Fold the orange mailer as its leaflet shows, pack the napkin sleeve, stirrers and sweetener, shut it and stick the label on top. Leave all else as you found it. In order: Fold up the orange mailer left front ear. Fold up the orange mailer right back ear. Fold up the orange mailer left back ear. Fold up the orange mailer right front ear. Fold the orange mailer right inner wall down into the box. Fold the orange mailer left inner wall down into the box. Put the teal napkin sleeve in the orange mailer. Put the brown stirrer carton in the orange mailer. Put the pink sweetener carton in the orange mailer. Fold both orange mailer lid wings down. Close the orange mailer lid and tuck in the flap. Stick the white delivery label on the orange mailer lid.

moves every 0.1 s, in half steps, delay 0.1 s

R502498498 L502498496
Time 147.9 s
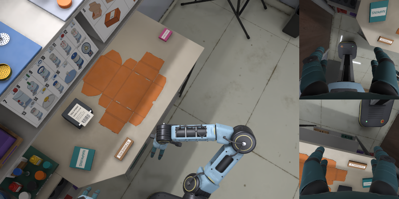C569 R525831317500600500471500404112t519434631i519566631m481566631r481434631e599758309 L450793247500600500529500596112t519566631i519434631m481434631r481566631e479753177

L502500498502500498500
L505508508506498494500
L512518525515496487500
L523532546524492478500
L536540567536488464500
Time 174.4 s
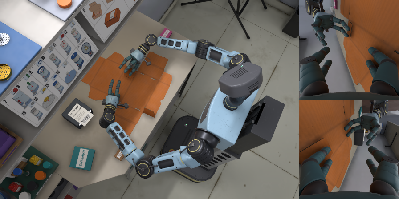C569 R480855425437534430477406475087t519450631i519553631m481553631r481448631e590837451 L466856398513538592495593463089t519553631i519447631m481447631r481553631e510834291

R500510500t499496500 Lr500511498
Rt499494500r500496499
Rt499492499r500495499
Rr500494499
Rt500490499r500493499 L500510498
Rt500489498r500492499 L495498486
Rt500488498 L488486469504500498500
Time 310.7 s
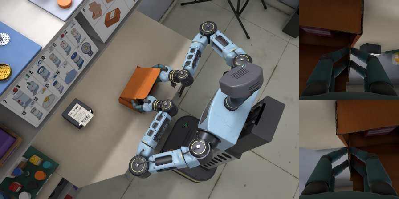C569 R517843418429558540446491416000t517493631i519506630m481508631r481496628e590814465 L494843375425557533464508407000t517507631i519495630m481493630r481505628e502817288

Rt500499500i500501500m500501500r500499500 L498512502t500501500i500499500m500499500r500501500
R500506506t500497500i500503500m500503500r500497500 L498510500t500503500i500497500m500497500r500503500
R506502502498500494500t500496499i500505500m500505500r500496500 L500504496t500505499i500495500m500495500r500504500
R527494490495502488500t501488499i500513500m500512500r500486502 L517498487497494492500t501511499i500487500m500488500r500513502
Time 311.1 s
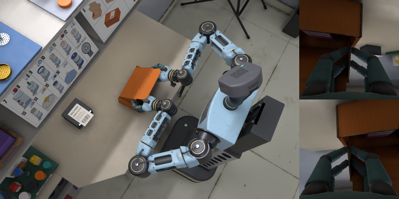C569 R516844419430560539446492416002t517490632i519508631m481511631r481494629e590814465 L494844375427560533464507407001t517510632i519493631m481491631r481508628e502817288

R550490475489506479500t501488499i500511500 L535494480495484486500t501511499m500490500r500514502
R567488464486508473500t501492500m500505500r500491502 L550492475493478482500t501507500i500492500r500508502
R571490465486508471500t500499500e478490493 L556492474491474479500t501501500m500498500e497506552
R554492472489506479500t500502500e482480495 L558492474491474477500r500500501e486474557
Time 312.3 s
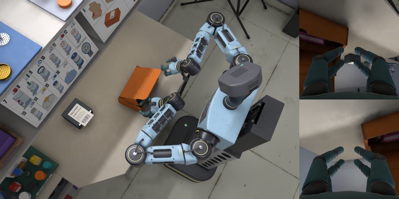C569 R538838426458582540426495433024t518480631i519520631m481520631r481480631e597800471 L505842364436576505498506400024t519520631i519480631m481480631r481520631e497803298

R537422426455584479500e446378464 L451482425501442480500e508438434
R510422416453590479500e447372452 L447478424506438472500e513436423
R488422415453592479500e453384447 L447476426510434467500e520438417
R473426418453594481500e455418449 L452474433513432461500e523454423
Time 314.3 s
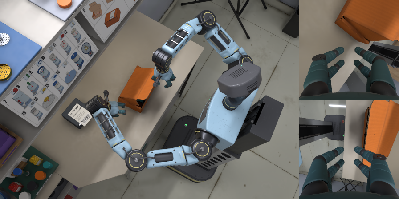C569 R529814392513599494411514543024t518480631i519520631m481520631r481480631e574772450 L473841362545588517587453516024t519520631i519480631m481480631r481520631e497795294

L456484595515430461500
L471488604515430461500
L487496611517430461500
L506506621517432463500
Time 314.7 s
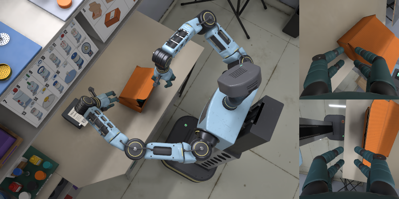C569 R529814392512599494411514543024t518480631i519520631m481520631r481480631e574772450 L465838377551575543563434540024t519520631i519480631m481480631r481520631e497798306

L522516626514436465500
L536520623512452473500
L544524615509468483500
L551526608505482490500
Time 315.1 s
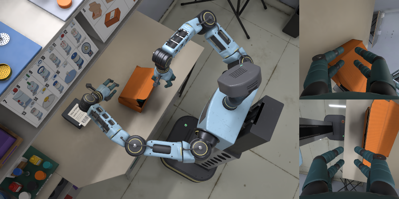C569 R529813392512599494411514543024t518480631i519520631m481520631r481480631e574772450 L465840396546561565533421551024t519520631i519480631m481480631r481520631e498804310

L553530602502490496500
L558532596e518512561
L558534586
L546524561
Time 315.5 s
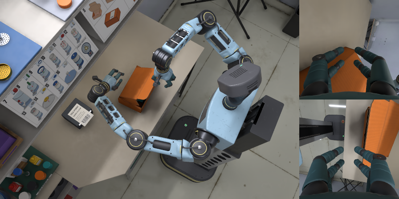C569 R529814392513599494411514543024t518480631i519520631m481520631r481480631e574772450 L472844413543557570525418552024t519520631i519480631m481480631r481520631e500808318

L530514534
hold
hold
hold
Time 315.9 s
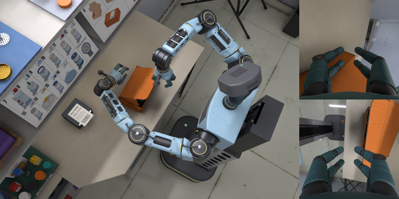C569 R529814392512599494411514543024t518480631i519520631m481520631r481480631e574772450 L477847421543558570525418552024t519520631i519480631m481480631r481520631e501809323

hold
R498512502502500502500t500505500i500495500m500495500r500506500 L506518498
R494526506502500504500t500510500i500490500r500510500 L510538497
R489538507504500506500t500504500i500496500m500495500r500505500 L512554495
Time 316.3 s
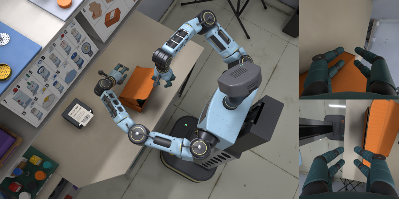C569 R529814392512599494411514543019t518483631i519518631m481518631r481482631e574772450 L477849421543558570525418552024t519520631i519480631m481480631r481520631e501809323

R489540509503500508500t500505500i500496500m500495500r500505500 L514558495
R489538507505500508500i500497500m500495500r500503500 L517544493
R494534506505500508500t500502499i500496499m500496499r500504499 L521526491
R498532502505500510500t500508497i500487495m500487495r500513495 L517510491
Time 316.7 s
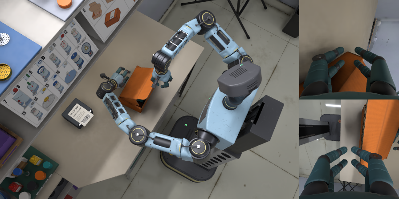C569 R527821394508600496410509544007t518489631i519512631m481512631r481489631e574774451 L479857421543557570525418552024t519520631i519480631m481480631r481520631e502814322

R502532498505500514500t500502500i500497499m500496499r500504499
R506536496509498517500t500506498i500492497m500491497r500509496
R508538497511500521500t500498501i500504502m500504502r500496501
R506540498514500527500i500506503m500506503r500497501
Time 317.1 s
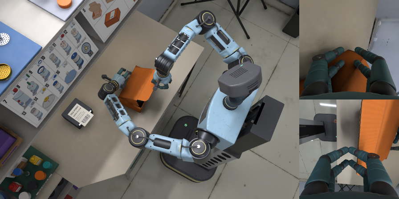C569 R527826393501600500410501543000t518492630i519504628m481504629r481493630e575775453 L480858420542558570525418552024t519520631i519480631m481480631r481520631e502815320

R504544500516500531500i500508504m500508504 Lm500500501
R506550498519500539500i500509504m500510504e510490505
R506556498523500546500i500511504m500512504 Lm500499501
R506560498523500546500i500513505m500514505r500501500
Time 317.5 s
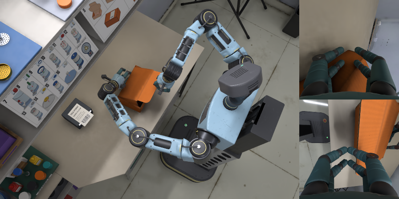C569 R528832393483598508412481542000t518490631i519503628m481503628r481489631e576775454 L480858420542558570525418552024t519520631i519480631m481480631r481520631e502815320

R502562500521500542500i500515505m500515505
R494560506518500535500i500515505m500516505
R485556509514500529500i500514504m500514504 Lm500499500
R479546513i500510503m500511503
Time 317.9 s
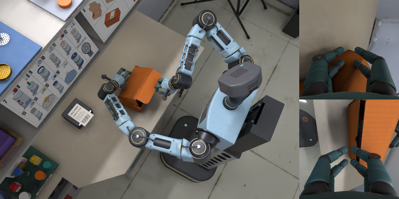C569 R528841393461590519419457539006t518490631i519512632m481512632r481490631e575774453 L480858420542558570525418552024t519520631i519480631m481480631r481520631e502814320

R473540514505500510500i500506502m500507502
R469532518i500503501m500504501
R465528520i500501500m500501500
R462522522i500499500m500499500e498510502
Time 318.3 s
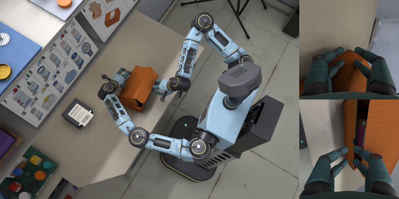C569 R523847395455587521422450537011t518490631i519517633m481517633r481490631e573776452 L480858420542558570525418552024t519520631i519480631m481480631r481520631e502814320

R463518520i500498499
R475512514i500497499m500498499
Ri500497499m500498499 Lr500501500
R496502504i500497499m500498499
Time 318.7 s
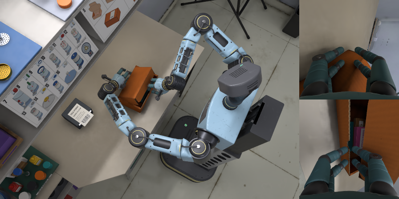C569 R518850398455587522422450537008t518490631i519514632m481514632r481490631e573778452 L480858420543558570525418552024t519520631i519480631m481480631r481520631e502814320

Ri500497499m500498499
Ri500497499m500498500 Lm500498500
hold
R506498496498500498500t500493500i500505500m500506500r500493500
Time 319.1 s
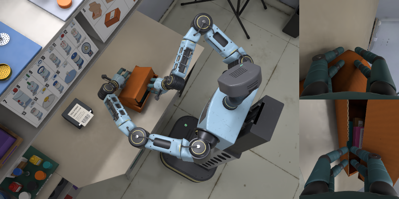C569 R517850398455587522422450537004t518490631i519511631m481510631r481490631e573778452 L480858420543558570525418552024t519520631i519480631m481480631r481520631e502814320

R531488484493500487500t500481500i500521500m500522500r500482500 Lr500499500
R558472470488500477500t500475501i500533499m500534499r500475500
R575454461484500469500t500481500i500532497m500533497
R579438459482500467500i500524496m500525496
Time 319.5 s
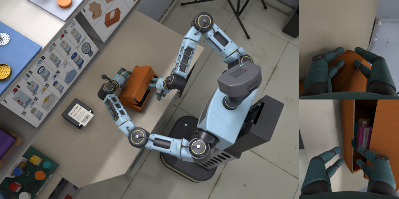C569 R522848396461590518419457539047t518469632i519532631m481532631r481471631e573778452 L480858420543558570525418552024t519520631i519480631m481480631r481520631e502814320

R571430465482500467500i500510498m500515496
R560424470484500469500i500501500m500508498e518474505
R542410479488500477500i500492502m500502500 Lr500501500
R523396488i500490502m500491503
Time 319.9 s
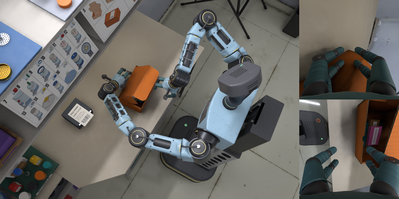C569 R533838391477597511413475542067t518463631i519546629m481551627r481464631e576775454 L480858420543558570525418552024t519520631i519480631m481479631r481520631e502815320

R508384495m500487503
R494384504498500494500m500488503 Lm500501500
R464410522497500490500
R431442539493500485500m500496501
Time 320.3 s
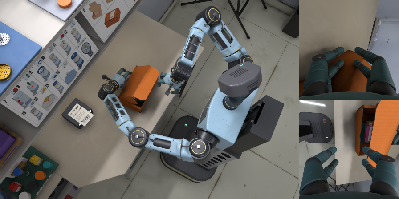C569 R534821390482598508412480543058t518463631i519537631m481539631r481464631e579769454 L480858420543558570525418552024t519520631i519480631m481479631r481520631e502815320

R404472554491500481500e479514489 Lr500499500
R390490563489500479500e467520480
R385498566489500479500
R392500563489500481500
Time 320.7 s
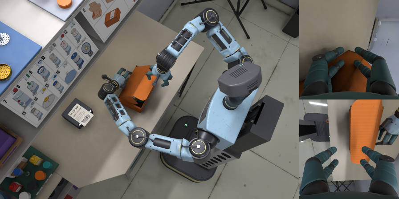C569 R520816398493600504410492544058t518463631i519537631m481537631r481464631e577769452 L480858420543558570525418552024t519520631i519480631m481480631r481520631e502815320

R423502547493500487500
R456500527
Lr500501500
hold
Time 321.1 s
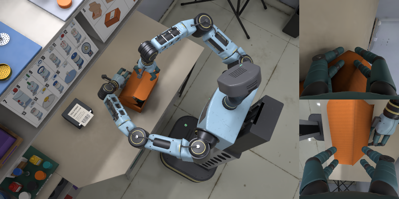C569 R507816404500600499410501544058t518463631i519537631m481537631r481464631e571773447 L480858420543558570525418552024t519520631i519480631m481480631r481520631e502815320

hold
hold
R506522496
R513544493
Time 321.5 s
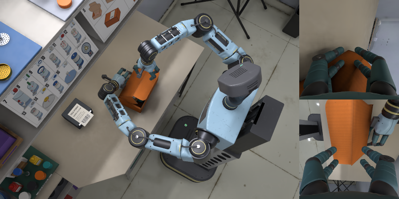C569 R507816405500600500410500544058t518463631i519537631m481537631r481464631e570773446 L480858420543558570525418552024t519520631i519480631m481480631r481520631e502815320

R513556493
R510556497
R510552497502500504500
R512548495505500508500
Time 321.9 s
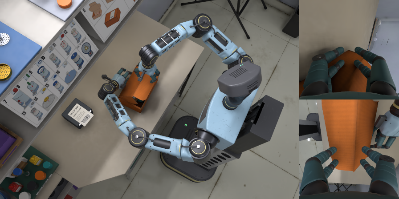C569 R508824404500600500410500544058t518463631i519537631m481537631r481464631e570776448 L480858420543558570525418552024t519520631i519480631m481480631r481520631e502815320

R515542493511500519500e515502517
R517538493514500529500
R517536493518500533500
R515536493518498535500
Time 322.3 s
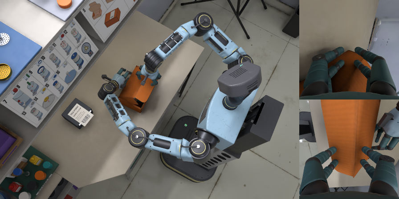C569 R510831403489599505411488544058t518463631i519537631m481537631r481464631e572777451 L480858420543558570525418552024t519520631i519480631m481480631r481520631e502815320

R510536495516498533500
R504536498514498529500t501500500
R496534502509500521500
R490532505
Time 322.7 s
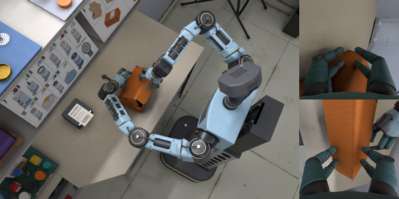C569 R511836403472595513414469541058t519463631i519537631m481537631r481463631e575777454 L480858420543558570525418552024t519520631i519480631m481480631r481520631e502815320

R485528507502500504500t500501500
R483526509
R487526507
R492524503500500502500
